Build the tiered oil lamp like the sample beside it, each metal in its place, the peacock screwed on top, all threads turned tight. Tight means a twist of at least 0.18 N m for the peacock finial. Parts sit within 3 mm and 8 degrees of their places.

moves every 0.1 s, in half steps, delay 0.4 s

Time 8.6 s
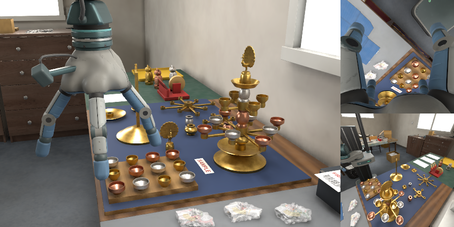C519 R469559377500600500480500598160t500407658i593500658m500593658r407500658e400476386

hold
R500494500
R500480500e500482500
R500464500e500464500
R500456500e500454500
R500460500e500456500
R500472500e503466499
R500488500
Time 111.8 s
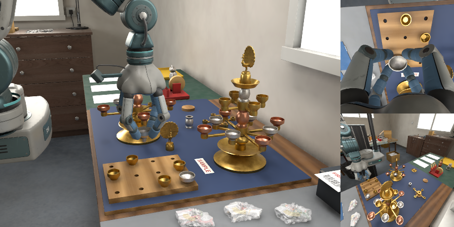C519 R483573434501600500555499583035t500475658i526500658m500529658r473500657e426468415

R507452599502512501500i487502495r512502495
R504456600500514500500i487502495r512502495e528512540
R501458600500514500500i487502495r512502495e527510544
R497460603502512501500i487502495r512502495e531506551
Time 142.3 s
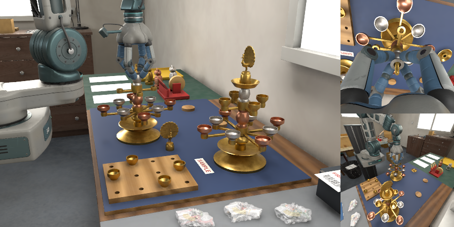C519 R472558511502600501534498594020t500480657i520500656m500519657r480500657e423466463

Rt500501500i501500500m500501500r501500500
Rt500498500i502500500m500502500r498500500
Rt500496500i504500500m500504500r496500500
Rt500491500i509500500m500509500r491500500
Rt500491500r491500500
Rt500494500r494500500
hold
R498486499
R498464499
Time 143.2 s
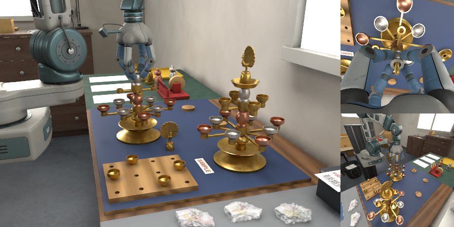C519 R472558511502600501534498594030t500475657i525500657m500524657r476500657e423466463

R500442496
R502430492
R506436474t500498500i503500500m500503500r497500500
R510456448
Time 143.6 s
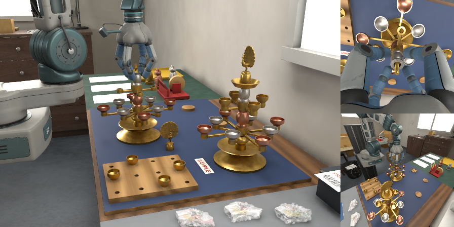C519 R472557511502600501534498594042t500469657i530500657m500530657r470500657e423466462

R510488427
R507522418499500502500
R504552419
R502570422
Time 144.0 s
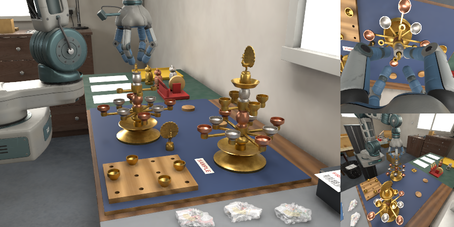C519 R473544508502600501534498594043t500469657i531500657m500531657r469500657e420466458

R498578425499500502500
R496582424
R497572433
R499550451e523496465
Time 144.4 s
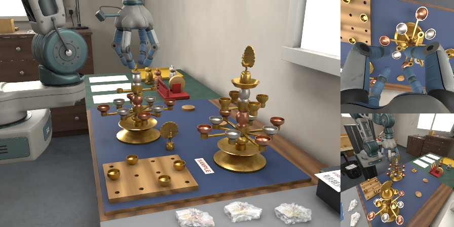C519 R474547492501600502534498594047t500467657i533500657m500533658r467500657e416468450

R499536467e543492439
R498532468e543492442
R498532468e533494459
R499542462500502500500e536494466
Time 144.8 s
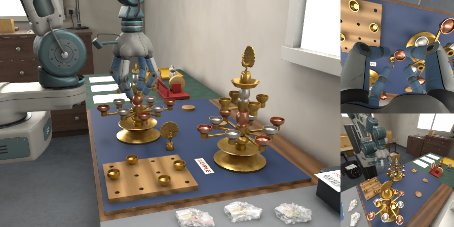C519 R474564477500600501534498594047t500467657i533500657m500533658r467500657e415468446

R499562443e547494467
R498576432499500502500e552500475
R496578435e553506489
R497570454e548512498
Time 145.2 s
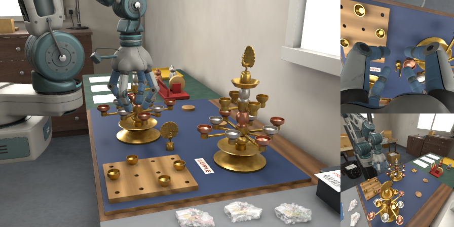C519 R474571470501600501534499594047t500467657i533500657m500533658r467500657e423466436

R498556476e541514506
R499536490
R501516498
hold
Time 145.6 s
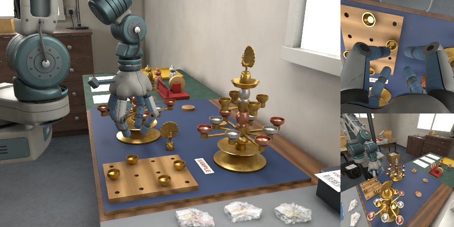C519 R473586457500600500535500594047t500467657i533500657m500533658r467500657e434466431

hold
R498518499
R498538499t500505500i495500500m500494500r506500500e529518515
R500548500t500511500i489500500m500488500r512500500e533526515
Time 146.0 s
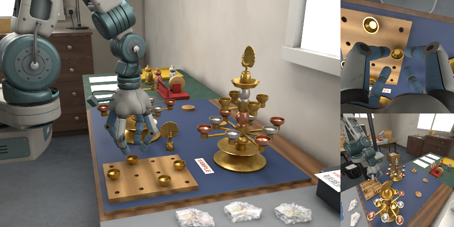C519 R473594454500600500535500594047t500467657i533500657m500533658r467500657e440468433

R498542499t500511500i489500500m500488500r512500500e529524515
R498524499t500511500i489500500m500489500r511500500e517512510
R500508500t500501499i498500499m500497498r502500499e505502503
Rt500503497i495500496m500493495r506500496e498502496
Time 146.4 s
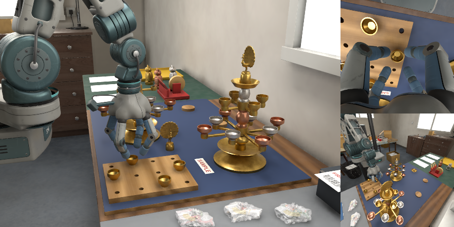C519 R473598454500600500535500594045t500468657i532500657m500532658r468500657e444470434

Rt500506495i490500494m500488493r511500493
Rt500505497i492500496m500490495r509500495
Rt500503499i495500498m500493497r506500497
R500488500
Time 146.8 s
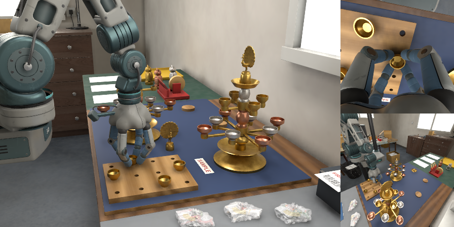C519 R473604453500600500535500594027t500477658i524500658m500524659r477500658e447473436

R500468500
R501444503e450482463
R501420510500502500500e434476454
R501408522500504500500t500505498i494500497m500492497r507500497e437476461
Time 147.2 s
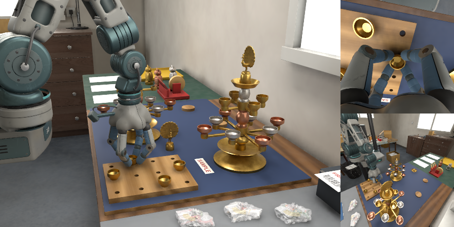C519 R473604453500600500535500594026t500477656i523500656m500523657r478500656e447474436

R503410541500506500500i492500497m500491497r508500497e453480477
R504416556500506500500t500506497i491500496m500490495r510500496e468488491
R504420565499508502500e482494499
R505424570499510502500
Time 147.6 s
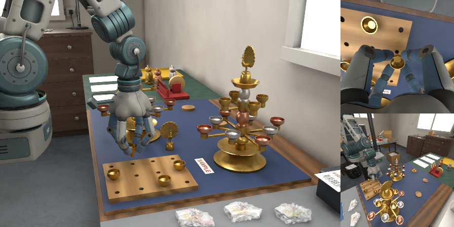C519 R473593454500600500535500594027t500477657i523500656m500523657r478500656e438470429

R505428575500510500500
R507436583500508500500
R507444587500508500500
R507454587500508500500
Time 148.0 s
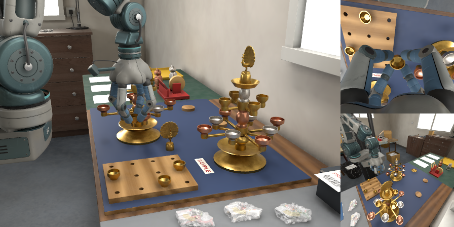C519 R473577463501600500539499592026t500478656i523500656m500523657r478500656e430467426

R505464582502508501500
R504476568502506501500
R503488546500504500500
R503496527500504500500
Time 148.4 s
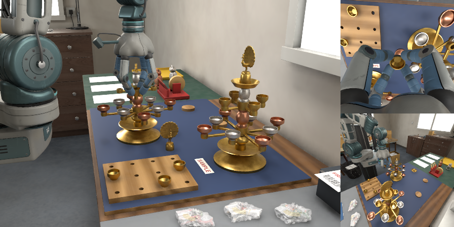C519 R475561481501600500546500589026t500478656i523500656m500523656r478500656e432467431

hold
hold
hold
hold
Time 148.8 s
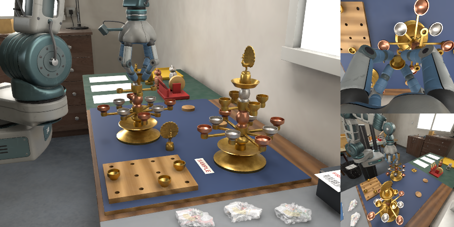C519 R476555495500600500549500587026t500478656i523500656m500523656r478500656e436467440

R500512500
R500524500
R500530500
R500532500t500504499i493499497m500492497r508499497
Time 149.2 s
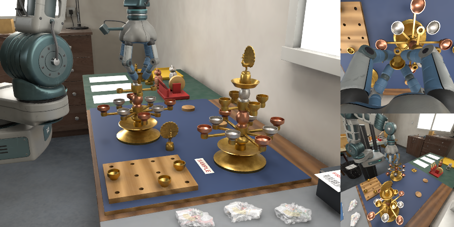C519 R476555497500600500551500586026t500478656i523500656m500523656r478500656e437468441

R500530500t500503499i495499498m500494497r506499497
R500526500m500494498
R498516499i495499498r506499497
Ri495499498
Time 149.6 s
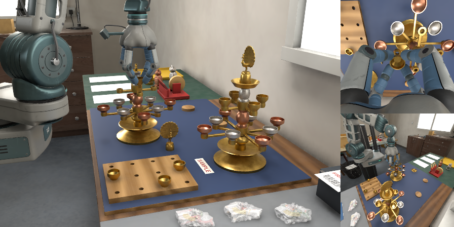C519 R476559497500600500551500586026t500478656i523500656m500523656r478500656e437468442

hold
hold
Rt500503499i496499498m500495498r505499498
Rt500501500i499500500m500498500r502500500
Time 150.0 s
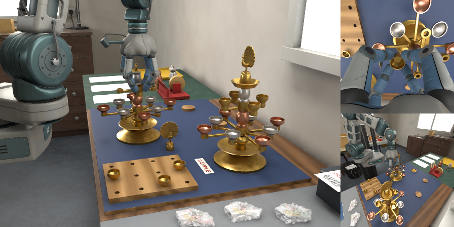C519 R476565497500600500551500586027t500477656i523500656m500523657r478500656e439469443

Rt500499500i501500500m500501500r499500500
Rt500497500i503500500m500503500r497500500
Rt500495500i504500500m500504500r496500500
Rm500504500
Rt500497500m500504500r496500500
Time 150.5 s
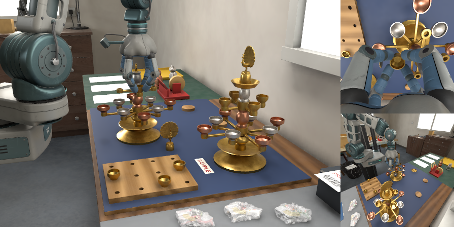C519 R476565497500600500551500586027t500477657i524500656m500523657r477500657e438469443

Rt500498500i502500500
R503496499i502500500m500502500r497500500
R503480499t500498501i502500501
R502464497t500496501i504500501m500503500r496500501
R508464482500498500500
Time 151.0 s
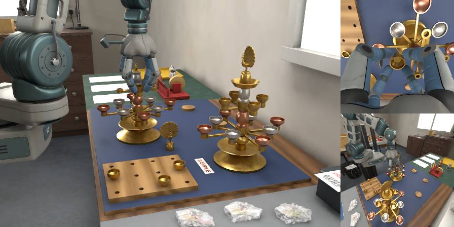C519 R476565497500600500551500586037t500472657i528500657m500528657r473500657e438469443

R522472462500496500500
R538480436500494500500
R547488416500494500500
R551500405500492500500
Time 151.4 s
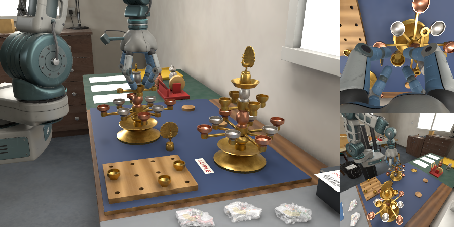C519 R476561497500600500551500586042t500469657i530500657m500531657r470500657e438468442

R553512406500492500500
R552530412498492499500
R547548416498492499500
R544566421498492499500
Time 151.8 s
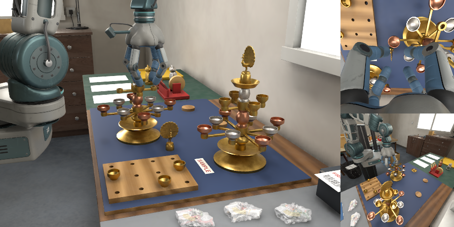C519 R483556484500600500547500588047t500467658i533500657m500532657r467500658e436467435

R541574427500494500500
R538578432500494500500
R537580438499492497500
R530584448499494497500e546532492
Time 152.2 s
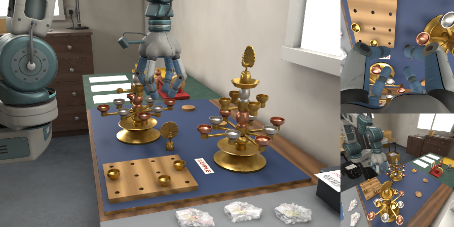C519 R494562465500600500542500591047t500467658i533500657m500533657r467500658e438468430

R521582464499496497500
R510570478501496498500
R504550493
R500526500
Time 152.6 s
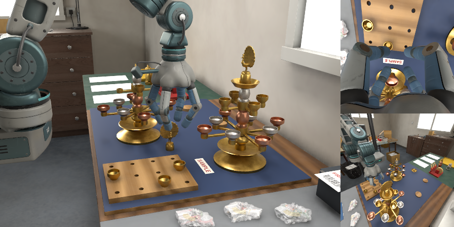C519 R501576452499600500537500593047t500467658i533500657m500533657r467500658e447472428

R499508502498500499500
hold
hold
hold
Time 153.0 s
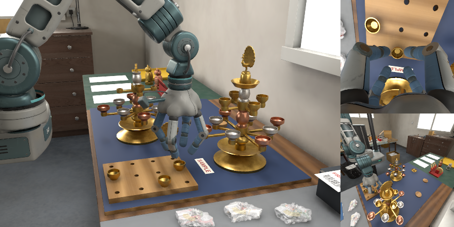C519 R505593445500600501534499594047t500467658i533500657m500533657r467500658e455478428

R500520500
R502540501t500507500i494500500m500495500r507500500
R502548501t500513500i488500500m500489500r513500500
R502542501t500513500i488500500m500489500r513500500
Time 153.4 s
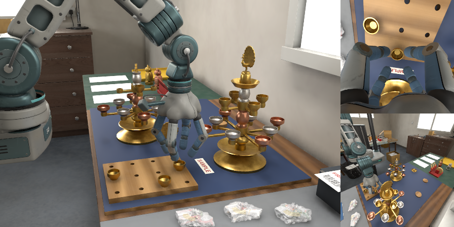C519 R505594445500600500534500594047t500467658i533500657m500533657r467500658e456479428

R500526500500502500500t500506500i489500500m500489500r506500500
Rt500502499i498500499m500499500r503500499
Rt500505497i494500496m500495497r507500496
Rt500508496i489500494m500490494r512500494
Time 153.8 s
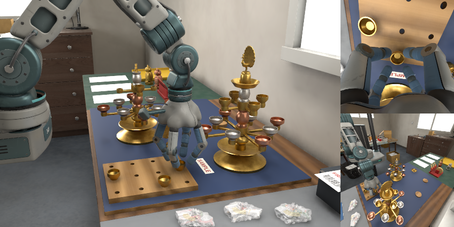C519 R505601445500600500534500594036t500473658i528500658m500528657r473500658e460482430

Rt500509496i487500494m500487494r514500494
R500488500r513500494
R500466500
R498438503
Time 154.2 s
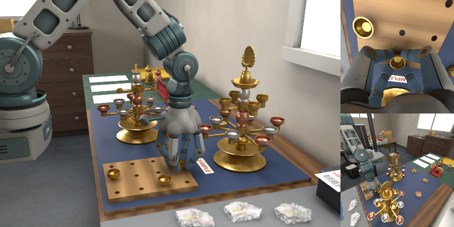C519 R505604445500600500535500594027t500478658i524500658m500524658r477500658e462483431

R494412510
R488402525
R479408543500502500500
R473416561500504500500
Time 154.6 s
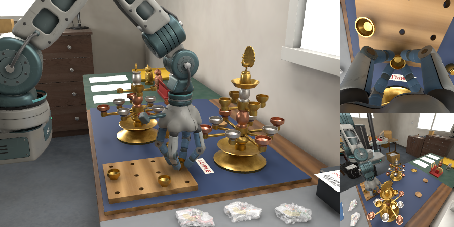C519 R505601445500600500535500594026t500479657i523500657m500523657r478500658e460482430

R469420568499504502500
R467424571501504503500
R467426571501506503500
R466426573
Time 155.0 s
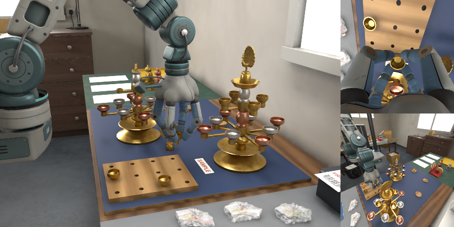C519 R504584449501600500535500594026t500479657i523500657m500523657r478500658e449473429

R467428576500504500500
R467430576500506500500
R463434578
R461440582499504502500
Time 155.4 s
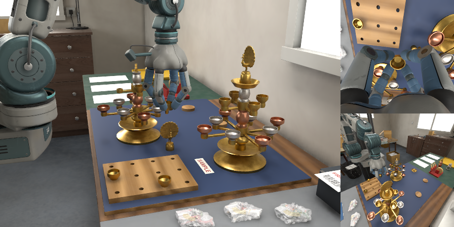C519 R496566465500600500539500592026t500479657i523500657m500523657r478500658e441469431

R461446586500504500500
R462452589502506501500
R459458590
R458466591499504502500e514508548
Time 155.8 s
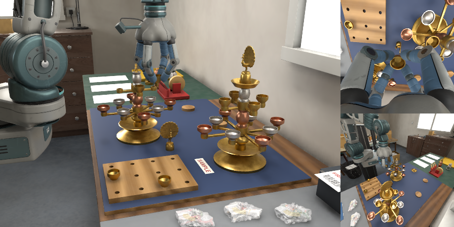C519 R489551481501600500542500591026t500479657i523500657m500523657r478500658e436467435

R456476595500504500500
R459496590502506501500
R465522579
R473548561500504500500
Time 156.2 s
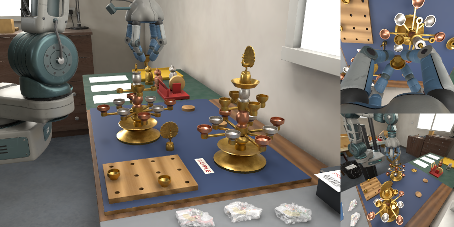C519 R480540499500600500545500589026t500479657i523500657m500523657r478500658e437467442

R482570538500504500500
R490574522
R496562507
R500538500
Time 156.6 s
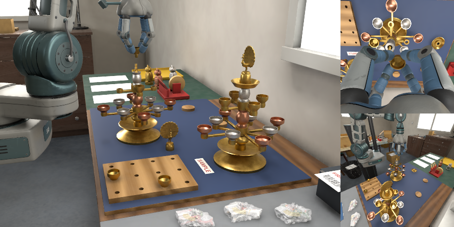C519 R472539518500600500548500587026t500479657i523500657m500523657r478500658e439469454

R501516498
hold
hold
hold
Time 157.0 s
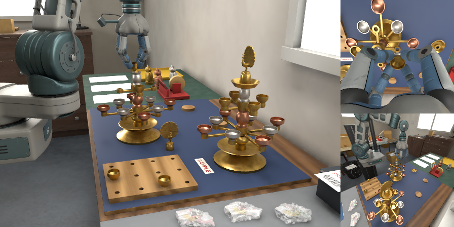C519 R469553524500600499550501587026t500479657i523500657m500523657r478500658e441470460

R500510500
R500522500
R500530500
R498532499
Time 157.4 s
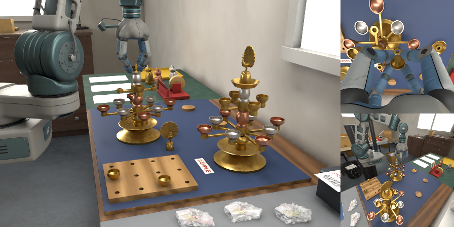C519 R469555524500600500550500587026t500479657i523500657m500523657r478500658e441471461

R499530497
R501524498
R500514500
hold
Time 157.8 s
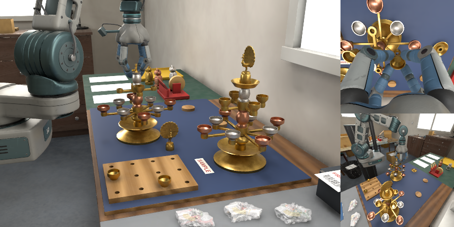C519 R469559524500600500550500587026t500479657i523500657m500523657r478500658e441471462

hold
hold
Rt500505498i490500496m500491496r509500496
Rt500502500i497500499m500497499r503500499
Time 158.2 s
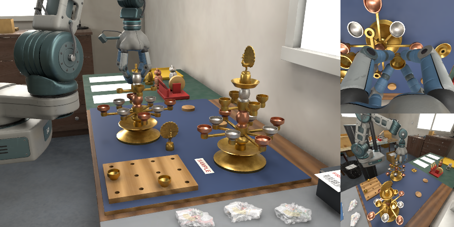C519 R469565524500600500550500587026t500479657i523500657m500523657r478500658e442472463

Rt500499500i501500500m500501500r499500500
Rt500497500i503500500m500503500r497500500
Rt500495500i505500500m500505500r495500500
Rt500491500i507500500m500508500r492500500
Rt500494500i505500500m500504500r494500500
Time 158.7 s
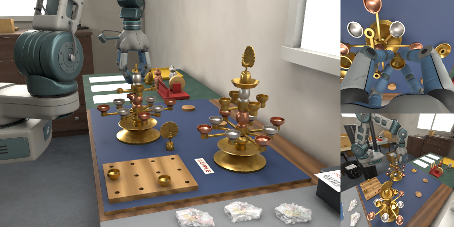C519 R469565524500600500550500587027t500478658i523500658m500524657r477500658e442472463

hold
R500498500r499500500
R500478500
R501452498
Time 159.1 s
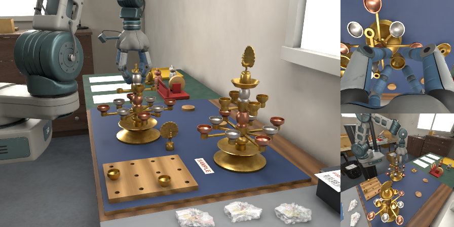C519 R469565524500600500550500587037t500472658i528500658m500529657r472500658e442472463

R500426496
R502410489t500498500i502500500m500502500r498500500
R506416471
R511434451
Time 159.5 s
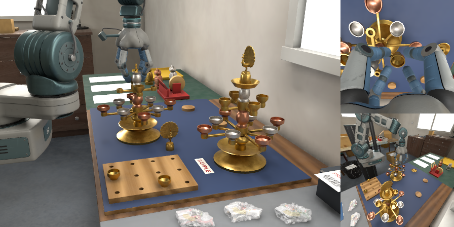C519 R469563524500600500550500587043t500469658i531500658m500531658r469500658e442472462

R516464426
R517490408
R517510401
R513524399500502500500
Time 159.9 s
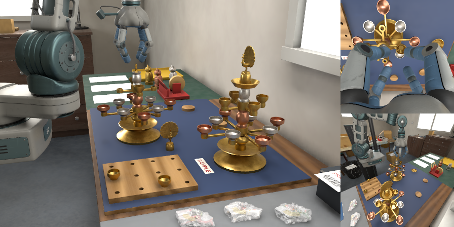C519 R470544520500600500550500587046t500468658i532500658m500532658r468500658e439469456

R510536401
R502542402
R496548405
R491554409
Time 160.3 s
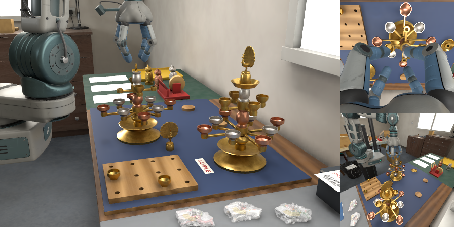C519 R473543501500600500550500587046t500467658i533500658m500533658r467500658e435467442

R486558413
R481560414
R481562414
R481562414
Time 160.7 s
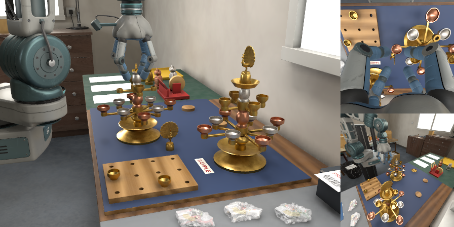C519 R473553480500600501551499586046t500467658i533500658m500533658r467500658e429466429

R480562416
R480562416
R480560416
R482562417e495506481
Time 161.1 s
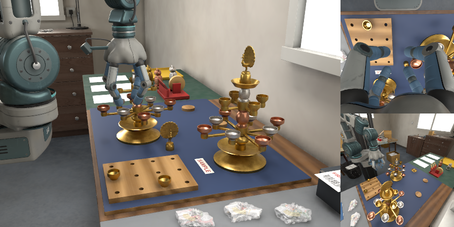C519 R469566462500600501551499586046t500467658i533500658m500533658r467500658e423466420

R485566431
R486568445
R494558471
R498544487
